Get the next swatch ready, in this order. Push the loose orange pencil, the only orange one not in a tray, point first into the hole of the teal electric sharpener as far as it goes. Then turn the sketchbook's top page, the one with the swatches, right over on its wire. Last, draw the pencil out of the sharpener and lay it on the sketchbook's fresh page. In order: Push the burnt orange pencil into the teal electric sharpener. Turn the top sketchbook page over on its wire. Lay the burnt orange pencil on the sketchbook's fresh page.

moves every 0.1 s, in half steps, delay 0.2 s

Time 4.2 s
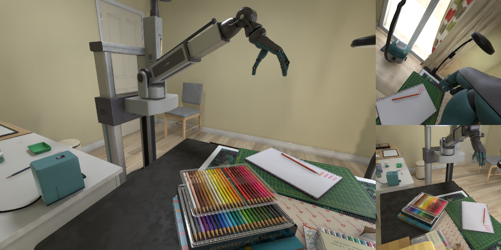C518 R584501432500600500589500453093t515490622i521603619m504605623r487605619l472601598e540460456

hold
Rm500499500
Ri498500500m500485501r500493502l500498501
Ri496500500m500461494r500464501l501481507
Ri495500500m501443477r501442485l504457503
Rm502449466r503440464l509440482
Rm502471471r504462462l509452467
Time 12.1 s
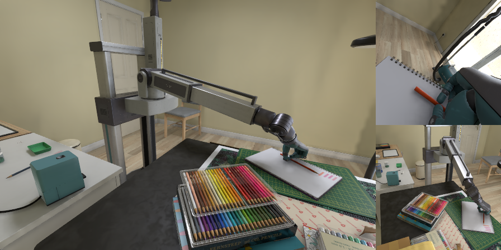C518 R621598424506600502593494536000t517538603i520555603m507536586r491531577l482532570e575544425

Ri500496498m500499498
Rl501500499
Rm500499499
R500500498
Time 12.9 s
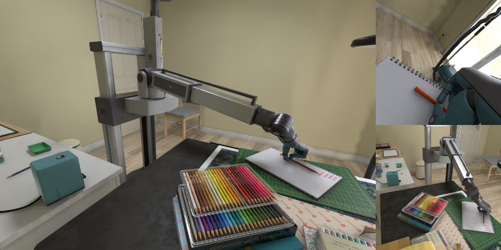C518 R621598424506600502593494536000t518539603i520554603m507534582r492530574l482532566e575544425

hold
Rt500506497i501494497m500500498r500499497l501500499
Rt500507496i501493496m500499497l501500499
hold
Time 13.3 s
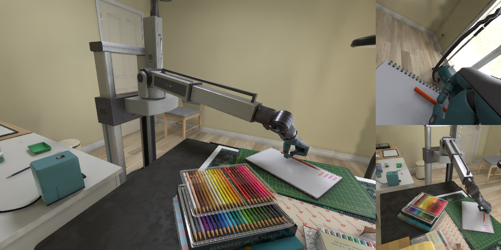C518 R621595424506600502593494536000t518539603i520554603m507534581r492530572l482531565e575541425

R500486498t501509495i502492495m500499498r500500497l501500499
R501458498
R501428496502500500500t501510494i502491494m500500498r500500497l501500498
R499402494
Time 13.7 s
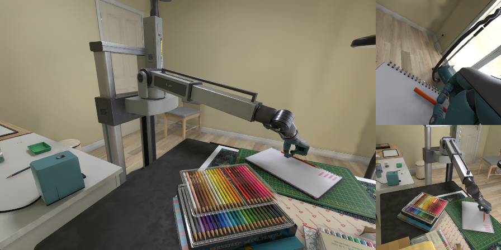C518 R621593424506600502593494536000t517539604i520554603m507533578r492530570l483531563e575540425

R489392486504504499500t501512493i502490493m500500498r500500497
R473394473506510499500
R453410456512516497500t502513492i502489492m500499498r499500497l501500499
R435430441515522494500
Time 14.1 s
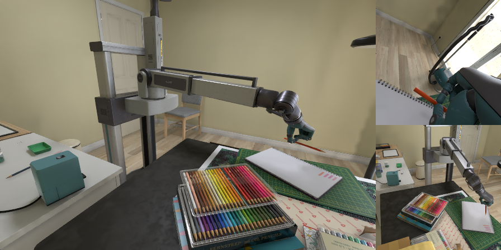C518 R620573421506600503594493534000t517539604i520554603m507533576r492530568l483531561e574524424

R422454428517528494500t502514490i502488491m500500497r499500497l501500498
R414474423519530494500
R410486422521530493500
R406492423521532491500t502515489i503487490m500500498r500500497l501500499
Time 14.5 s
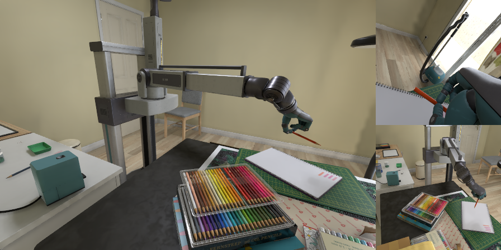C518 R606559409512599513598487516000t517539604i520554603m507533574r492529566l482531559e559513415

R405492426521532491500
R404490430521530491500
R402488432520530489500
R399488435520530489500t502516489i503486490m500499499l501500499
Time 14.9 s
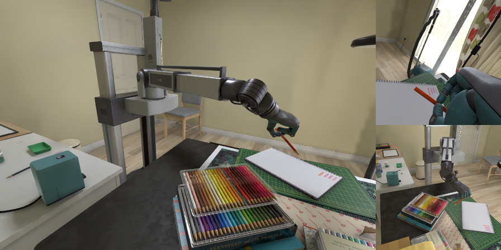C518 R586557394522595524597479491000t518539604i520554603m507533571r492529564l483531558e537514403

R397488438520530489500
R396488442518530488500
R395486446518530488500
R394486449520530487500
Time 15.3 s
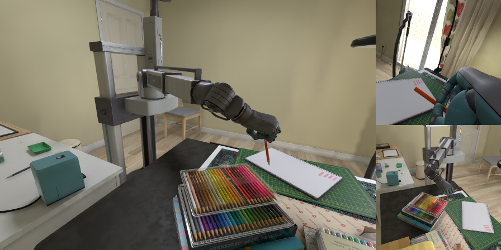C518 R565554381536588531591474467000t518539604i520553603m507532571r492529564l483531557e513516395

R393486453519530485500
R391484455517530486500
R390482460517530486500
R389482464517528484500
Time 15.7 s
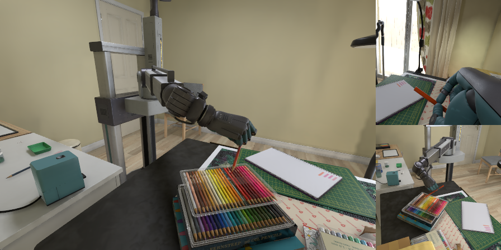C518 R546551371550580532580471447000t518539604i520553603m507532570r492529564l483531557e490518391

R388482467517528484500
R388482470517528484500
R389482474514528482500
R388482479514526480500
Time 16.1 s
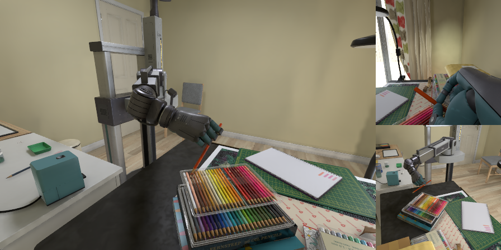C518 R519546363568568529560471426000t518539604i520553603m507532570r492529564l483531557e466520391

R387480483514526480500
R386480485514526480500
R387480489514526480500
R388480493512526481500
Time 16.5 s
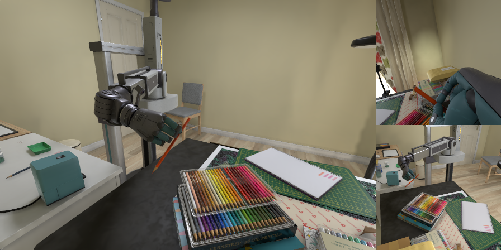C518 R495541358582554520540472413000t518539604i520553603m507532570r492529564l483531557e445522395

R388480497512526481500
R387478501512524479500
R388478505510524479500
R387478510509524477500
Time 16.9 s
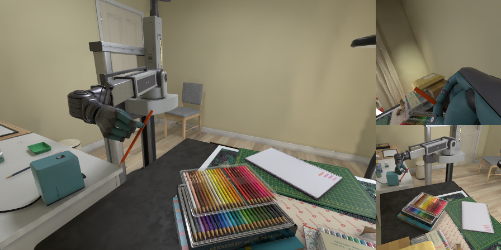C518 R471536357591540508519476405000t518539604i520553603m507532570r492529564l483531557e425523402

R390478513509524477500t502516487i503487490m500500499
R391478515507524478500
R392478521507524478500
R391478525507524476500
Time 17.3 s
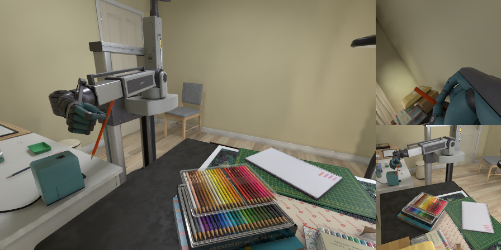C518 R446531358597524493498481402000t518539604i520553603m507532570r492529564l483531557e408524411

R392478529505522476500
R395480533503522477500
R394480537503522477500
R396482540503522477500
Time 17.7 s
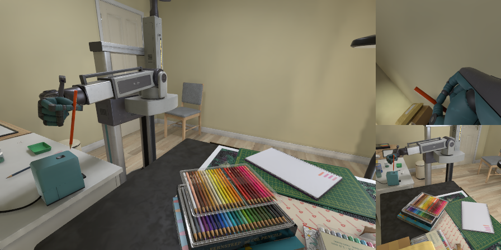C518 R423526363597508477478487403000t518539604i520553603m507532570r492529564l483531557e393525422

R405492541501520477500
R418506537501518479500
R443520528501512485500
R471532515500506492500
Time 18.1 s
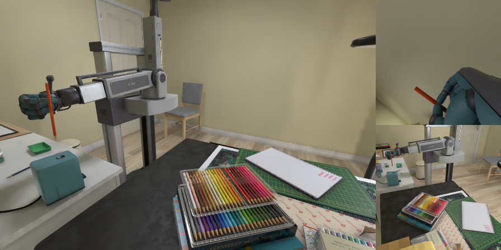C518 R403523370593494464463493407000t518540604i520553603m507532570r492529564l483531557e381527435

R491528504
R502516500
hold
R504498501
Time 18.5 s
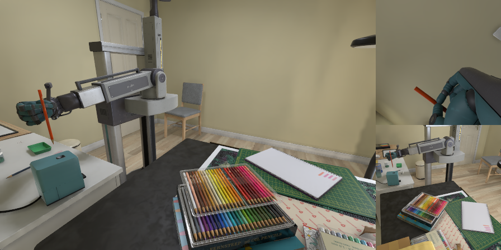C518 R394528374590488458457496410000t518540604i520553603m507532570r492529564l483531557e376533440

hold
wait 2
R504498499
hold
hold
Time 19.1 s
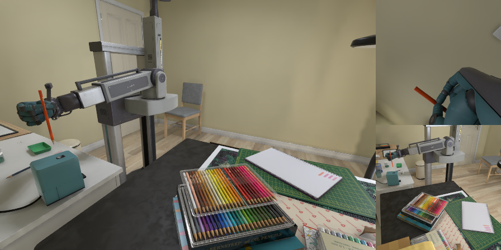C518 R394528374590488458458496410000t518540604i520553603m507532570r492529564l483531557e376534440

hold
R512506497
R519514494498500499500
R526524490
R528532487498500499500
R522532489
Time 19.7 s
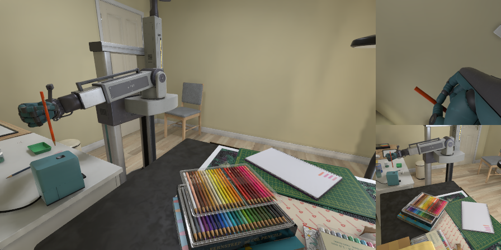C518 R396530374590487458458495410000t518540604i520553603m507532570r492529564l483531557e378535439

R515532492498500500500
R508526498
R502518500
R502510500
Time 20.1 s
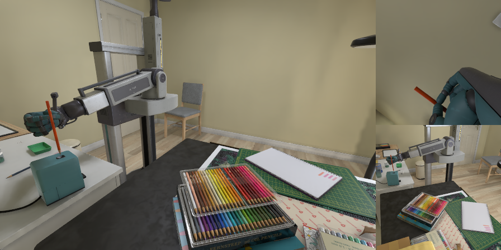C518 R400536371590486459458494410000t518540604i520553603m507532570r492529564l483531557e381542437

hold
hold
hold
R502506501
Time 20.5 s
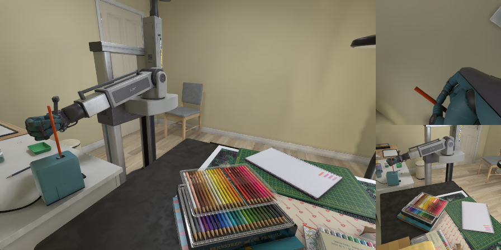C518 R401539371590486459458494410000t518540604i520553603m507532570r492529564l483531557e381544437

R502514501
R502520500
R502522500
R502524500
R502528500
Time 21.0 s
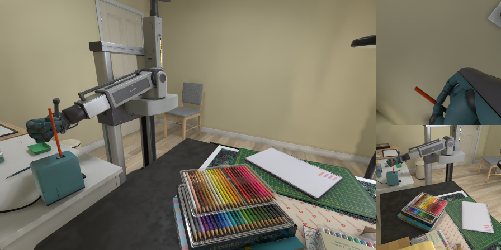C518 R400542371590486459458494410000t518540604i520553603m507532570r492529564l483531557e381546437

R502526500
R502524500
R502520500
R502516500
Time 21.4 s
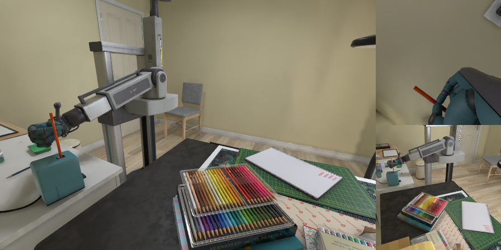C518 R401546372590486459457494410000t519540604i520553603m507532570r492529564l483531557e381550436

R502512500
hold
hold
R502500500
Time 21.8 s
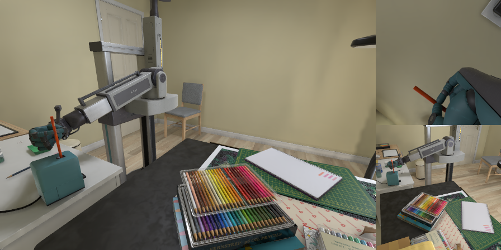C518 R400548372590486459457494410000t519540604i520553603m507532570r492529564l483531557e381552436

hold
Rt500517486i503487491
hold
R502500500
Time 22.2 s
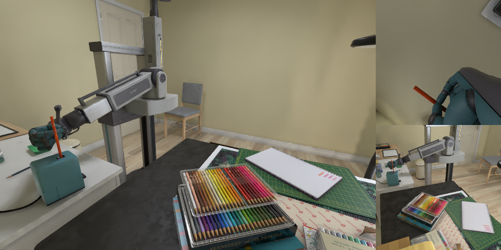C518 R400548371590486459457494410000t519540604i520553603m507532570r492529564l483531557e381551436

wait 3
Rt500516488i503488491
Rt499508494i501494496
R502506500t500499500i500501500l501500500
Rl501500500
Rt500499500l500500501
Rt500499500i500501501l500500501
Rt500498501i500502501l501500500
